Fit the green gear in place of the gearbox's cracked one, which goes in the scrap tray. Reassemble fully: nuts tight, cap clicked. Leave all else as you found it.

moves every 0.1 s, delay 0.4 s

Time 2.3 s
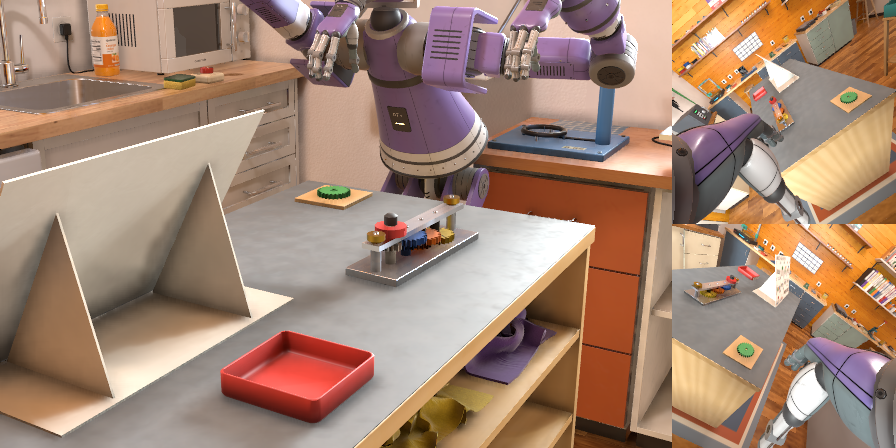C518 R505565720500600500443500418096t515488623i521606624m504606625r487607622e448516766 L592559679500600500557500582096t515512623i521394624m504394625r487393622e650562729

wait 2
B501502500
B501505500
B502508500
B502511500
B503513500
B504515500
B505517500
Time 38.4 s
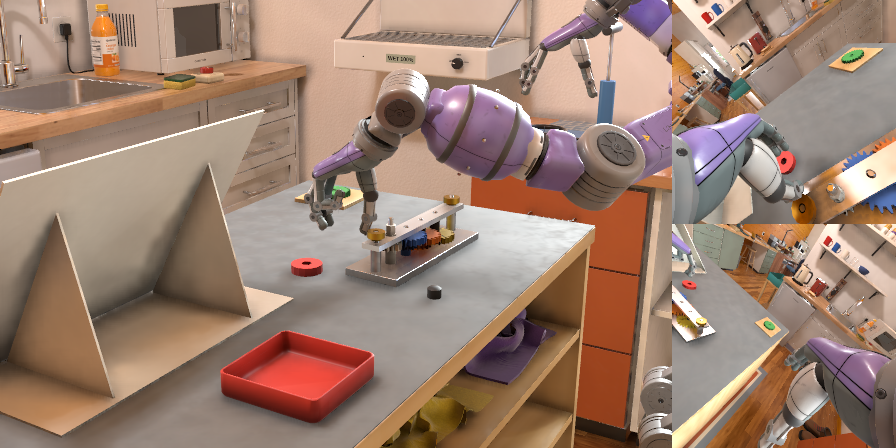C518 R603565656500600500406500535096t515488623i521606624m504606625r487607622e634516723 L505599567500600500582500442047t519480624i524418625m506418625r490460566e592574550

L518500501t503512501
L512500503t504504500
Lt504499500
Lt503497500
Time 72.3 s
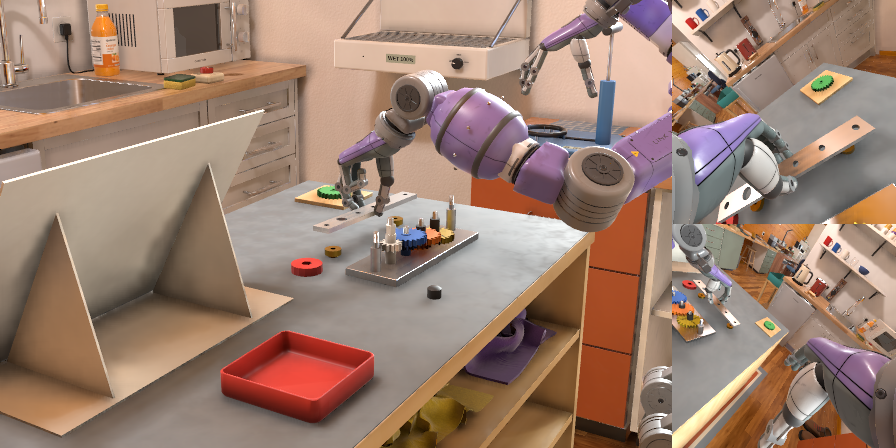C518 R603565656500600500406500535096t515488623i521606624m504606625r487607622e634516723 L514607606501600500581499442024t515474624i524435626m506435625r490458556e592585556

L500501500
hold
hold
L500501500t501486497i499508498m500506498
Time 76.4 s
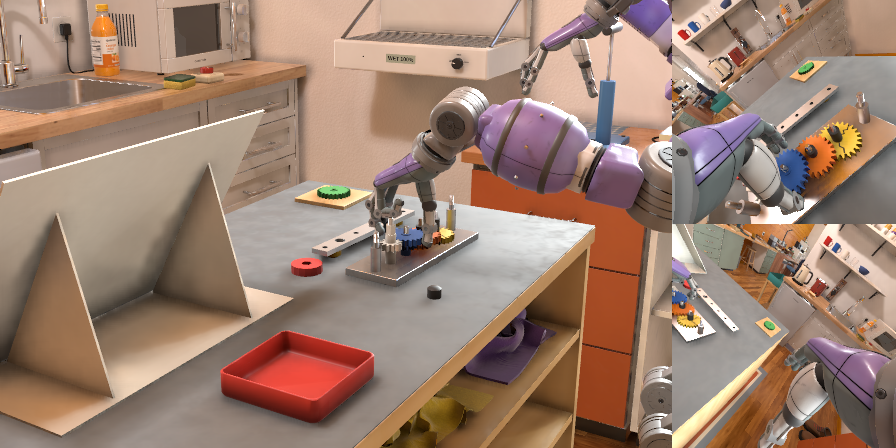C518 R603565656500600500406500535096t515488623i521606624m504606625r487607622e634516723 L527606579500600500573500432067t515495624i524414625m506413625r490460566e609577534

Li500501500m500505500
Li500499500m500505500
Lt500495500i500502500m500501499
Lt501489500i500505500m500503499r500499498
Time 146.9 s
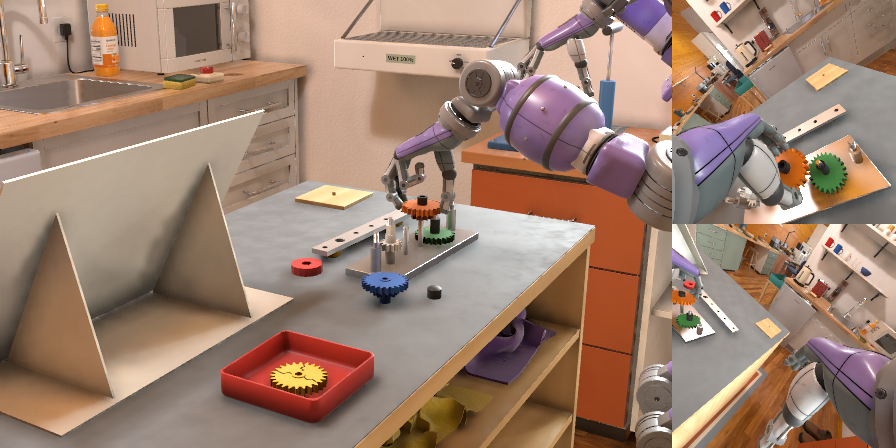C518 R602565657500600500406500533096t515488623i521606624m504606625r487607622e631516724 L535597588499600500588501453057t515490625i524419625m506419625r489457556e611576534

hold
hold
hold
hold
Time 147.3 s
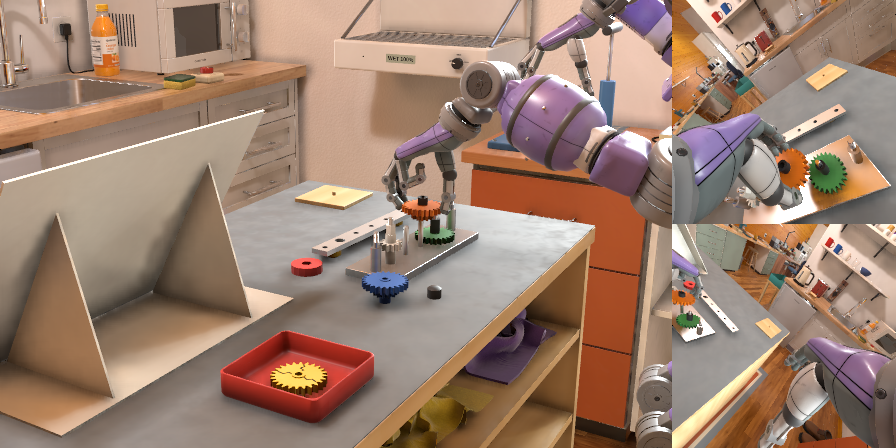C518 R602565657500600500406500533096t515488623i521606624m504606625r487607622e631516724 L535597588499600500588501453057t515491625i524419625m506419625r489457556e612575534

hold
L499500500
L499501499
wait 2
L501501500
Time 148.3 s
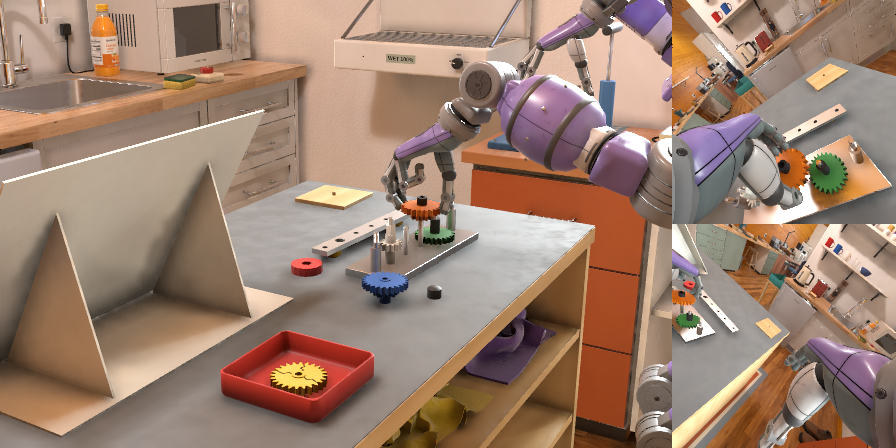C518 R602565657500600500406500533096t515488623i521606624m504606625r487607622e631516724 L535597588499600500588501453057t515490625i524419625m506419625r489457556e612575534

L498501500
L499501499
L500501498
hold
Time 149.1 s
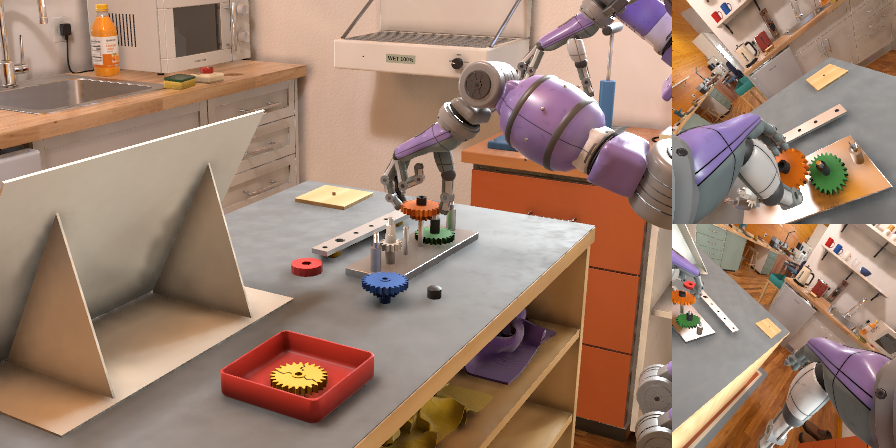C518 R602565657500600500406500533096t515488623i521606624m504606625r487607622e631516724 L534597588499600500588501453057t515490625i524419625m506419625r489457556e612576534

L500500500
L500502500
L500504500i498508499m501507498
L500505500
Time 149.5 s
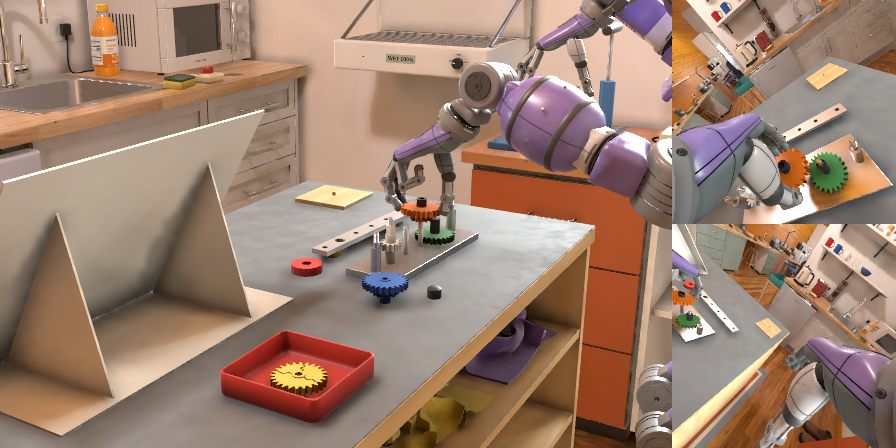C518 R602565657500600500406500533096t515488623i521606624m504606625r487607622e631516724 L534598588499600500588501453057t515490625i524419625m506419625r489457556e612576534

L501506500
L500506500
L500505500
L500506500
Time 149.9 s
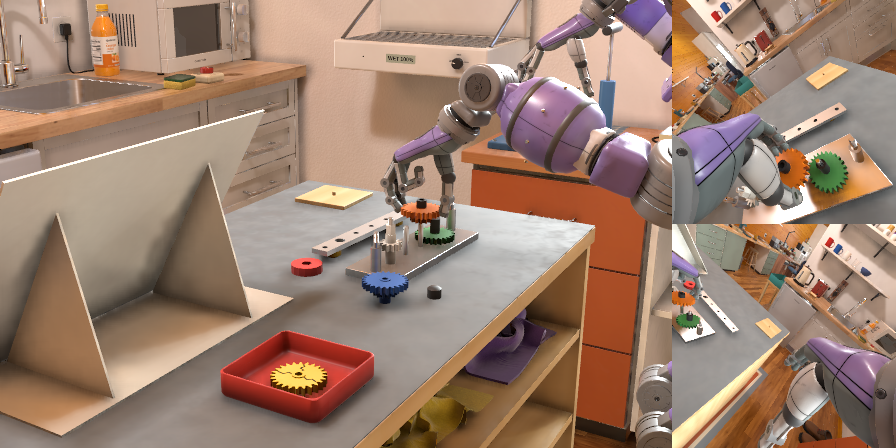C518 R602565657500600500406500533096t515488623i521606624m504606625r487607622e631516724 L534599588499600500588501453057t515491625i524419625m506419625r489457556e612576534

L500506500
L500506500
L500505500
L500505500
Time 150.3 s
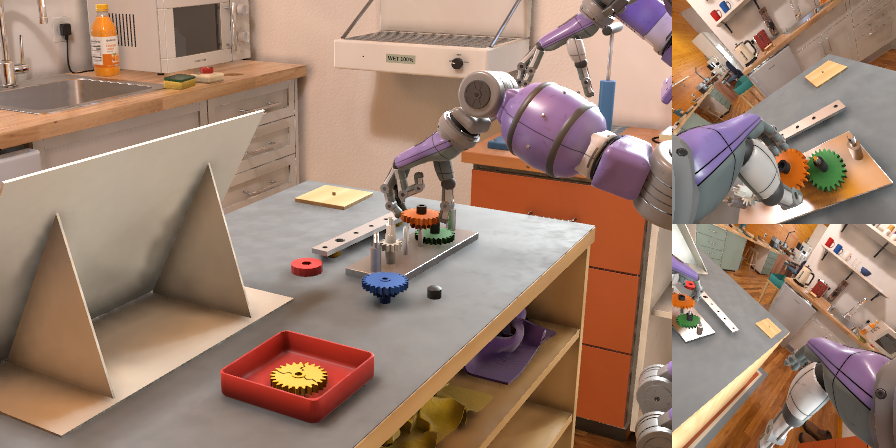C518 R602565657500600500406500533096t515488623i521606624m504606625r487607622e631516724 L534601588499600500588501453057t515491625i524419625m507419625r489457556e613576533

L500505500
L500505500
L500505500
L500504500
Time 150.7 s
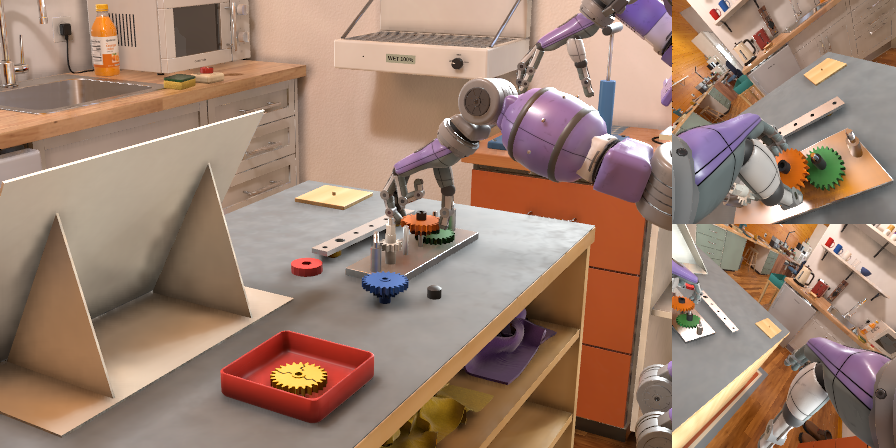C518 R602565657500600500406500533096t515488623i521606624m504606625r487607622e631516724 L534604588499600500588501453057t515491625i524419625m507419625r489457556e613576533

L500504500
L501505500
L501505500
L500504500
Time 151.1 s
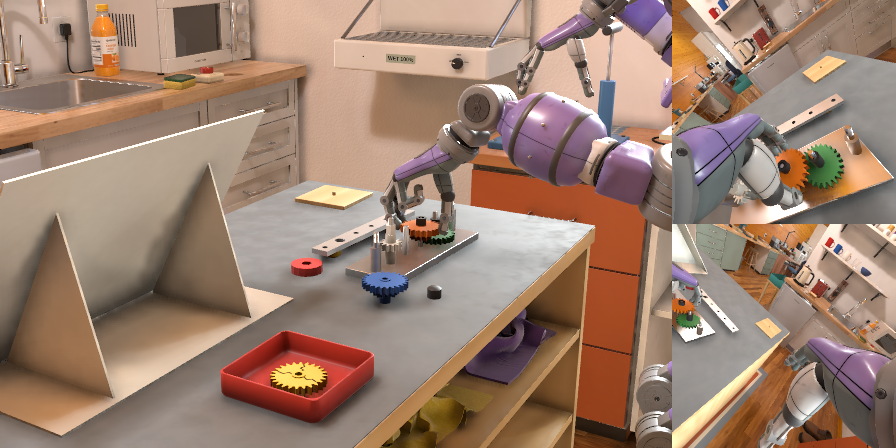C518 R602565657500600500406500533096t515488623i521606624m504606625r487607622e631516724 L534606588499600500588501453057t515491625i524419625m507419625r489457556e614577533

L500503500
hold
hold
L500500500t501486499i498507500m501506500
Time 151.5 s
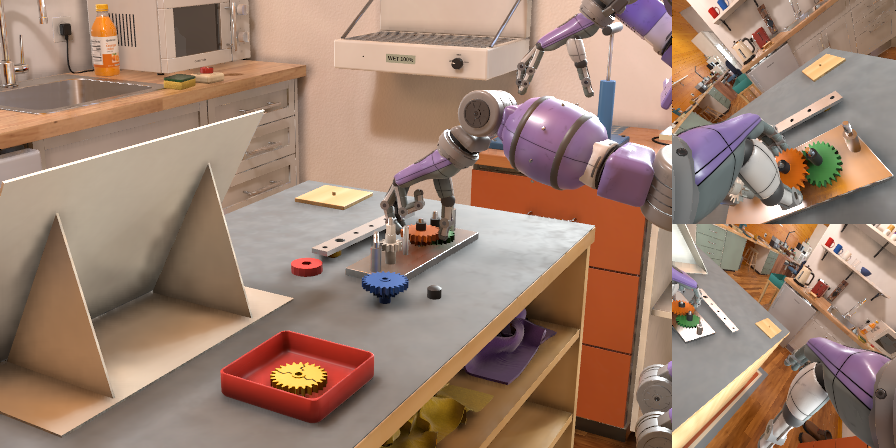C518 R602565657500600500406500533096t515488623i521606624m504606625r487607622e631516724 L534608588499600500588501453057t515490625i524419625m507419625r489457556e614577533

L500501500t500494500i499503500m500503500
Lt500501500i501500500m500500499
Li500499500m500499500
Lt500502500i500499500m500498500
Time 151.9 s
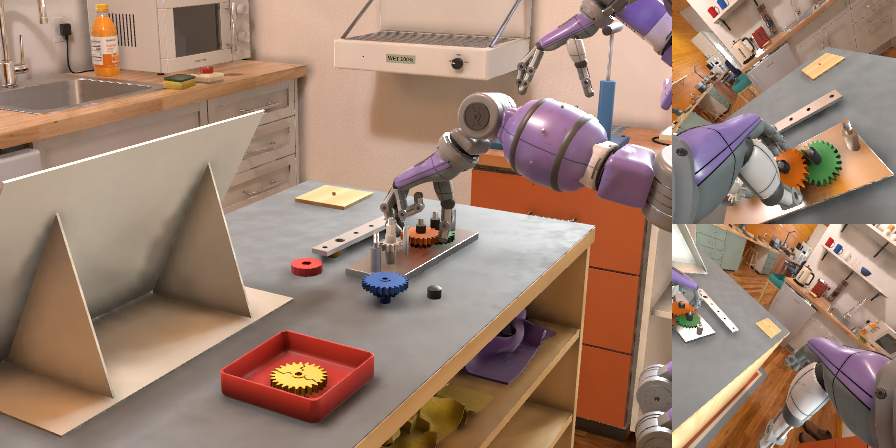C518 R602565657500600500406500533096t515488623i521606624m504606625r487607622e631516724 L534609588499600500588501453057t515490625i524419625m507419625r489457556e614577533

Lt500502500i499498500m500498500
L500498500t500504500i500496500m500496500
L500495500t500509500i500489500m500490500r500502504
L500492500t500511500i500487500m500487500r500501505
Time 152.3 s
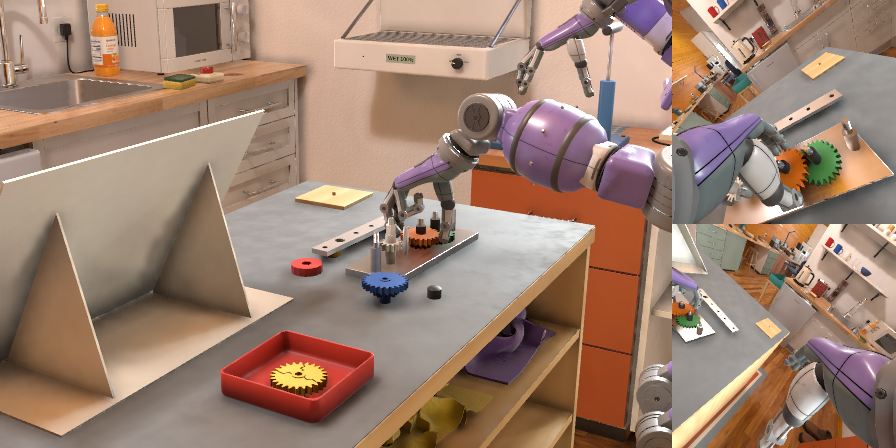C518 R602565657500600500406500533096t515488623i521606624m504606625r487607622e631516724 L534609588499600500588501453061t515492625i524417626m506417625r489457556e614577533

L500488500t500508500r501501505
L500484500r501501506
L500479499
L498472493500501499500r500501504
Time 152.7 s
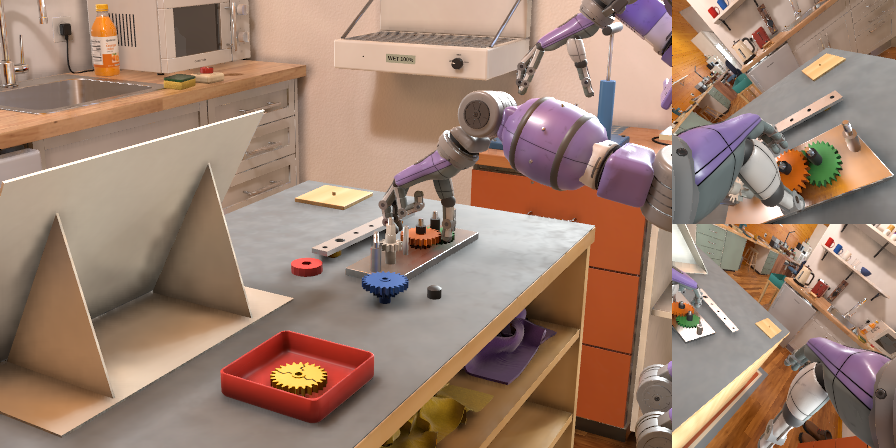C518 R602565657500600500406500533096t515488623i521606624m504606625r487607622e631516724 L534607588499600500588501453079t515501625i524406626m506407625r489459559e614577533

L495468484500502499500
L489475469500503500500
L484487455500503500500
L482495448500503500500
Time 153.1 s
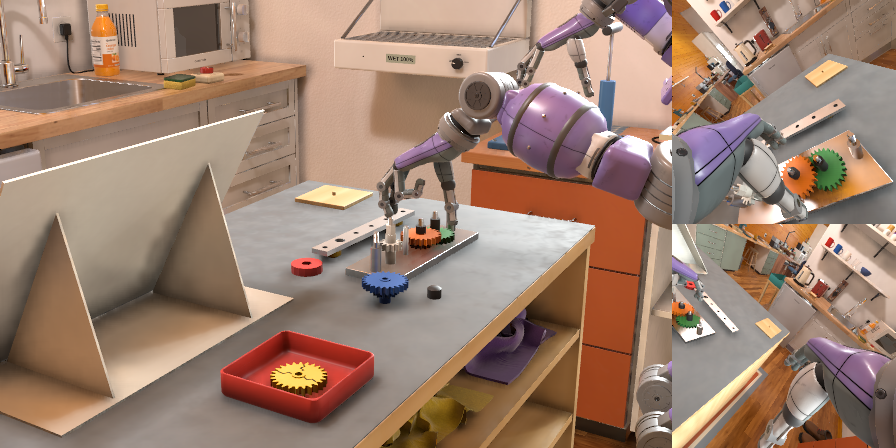C518 R602565657500600500406500533096t515488623i521606624m504606625r487607622e631516724 L534598587499600500588501453087t515505625i524402626m506403625r490460565e612575534

L482499447500503500500
L482500447499503500500
L482502447499503500500
L483513452499503500500
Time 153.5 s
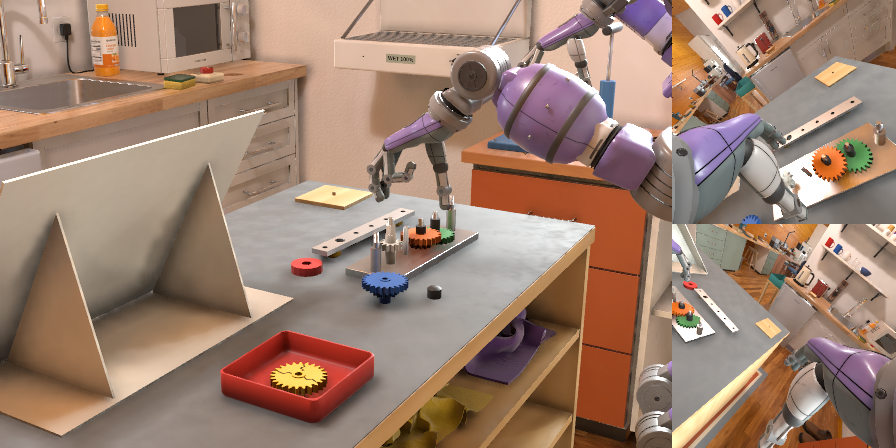C518 R602565657500600500406500533096t515488623i521606624m504606625r487607622e631516724 L528590569500600500586501449087t515505625i524402626m506403625r490460566e611572533

L486524461499503500500
L491528476499502500500
L496526489499501500500
L499518497
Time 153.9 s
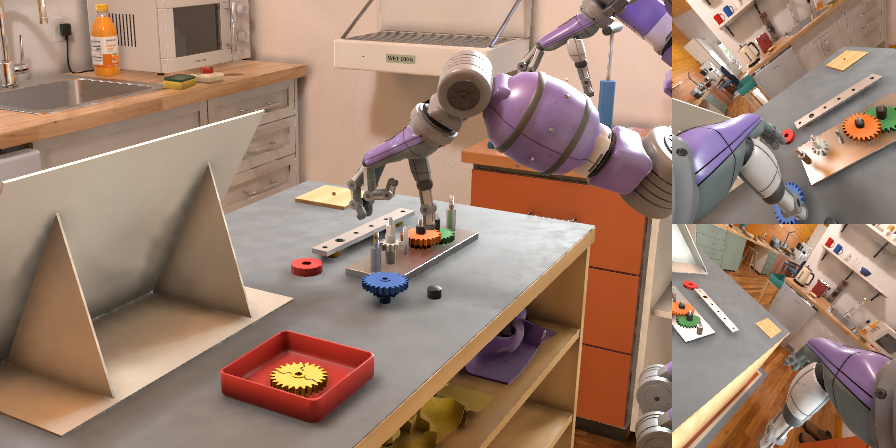C518 R602565657500600500406500533096t515488623i521606624m504606625r487607622e631516724 L520592547500600501583501445087t515505625i524402626m506403625r490460566e606572537

L500509500
L499503500
L500502500
hold
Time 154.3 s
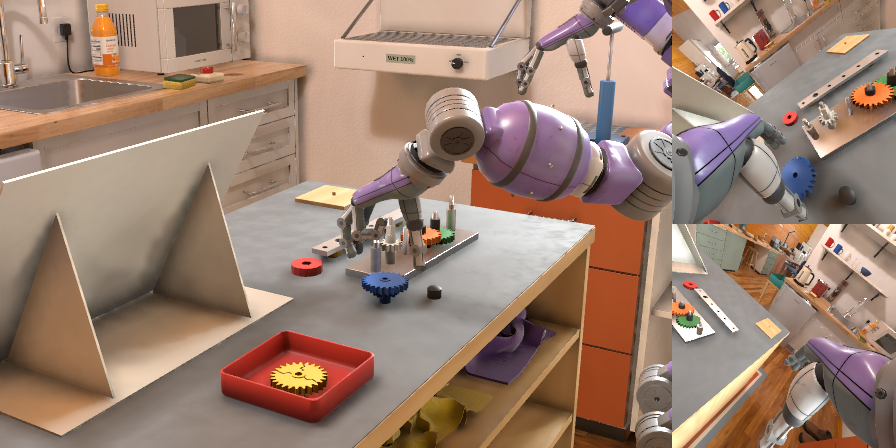C518 R602565657500600500406500533096t515488623i521606624m504606625r487607622e631516724 L518603540500600501582500443087t515505625i524402626m506403625r490460566e604575539

hold
hold
L498506501500501500500t500496500i500504500m500506501
L497512501500502500500
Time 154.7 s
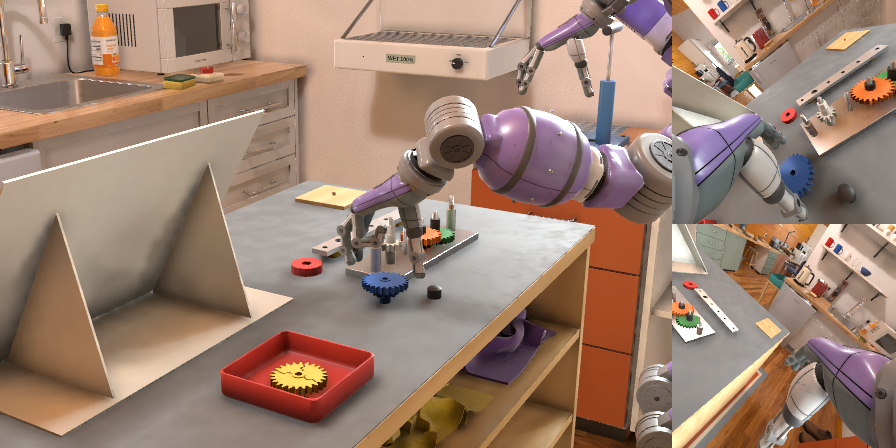C518 R602565657500600500406500533096t515488623i521606624m504606625r487607622e631516724 L518604540500600500582500443087t515505625i524402626m506403625r490460566e605575539

L498513500i500504500m500505500
L499510499t500497500i500504500m500504500
L500507500t500497500i500504500m500505500
Lt500497500i500504500m500505500
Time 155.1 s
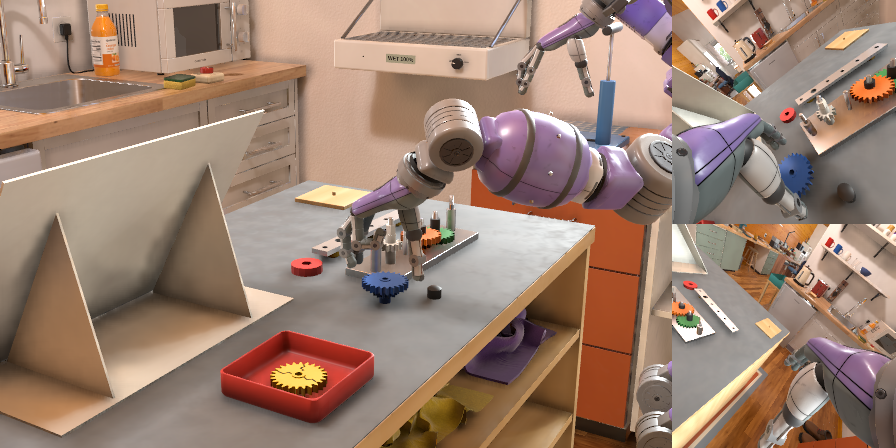C518 R602565657500600500406500533096t515488623i521606624m504606625r487607622e631516724 L517606541500600500581500442080t515502625i523406626m506407626r490460566e604576540

L500501500t500497500i500504500m500505500
Lt500497500i500504500m500505500
Li500504500m500505500
Lt500497500i500504500m500505500
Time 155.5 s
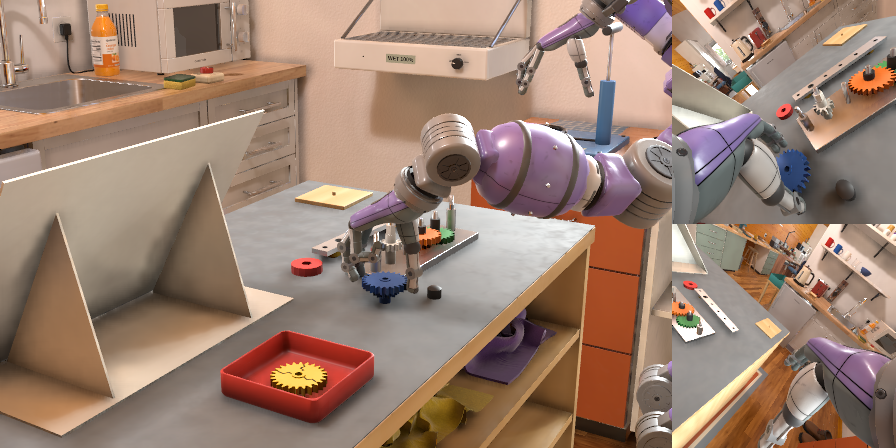C518 R602565657500600500406500533096t515488623i521606624m504606625r487607622e631516724 L517609541500600500581500441072t515498625i523410626m506412626r490460566e604577540

Li500504500m500505500
Lt500497500i500504500m500506500
Lt500502500i500505500m500501500
Li500505500
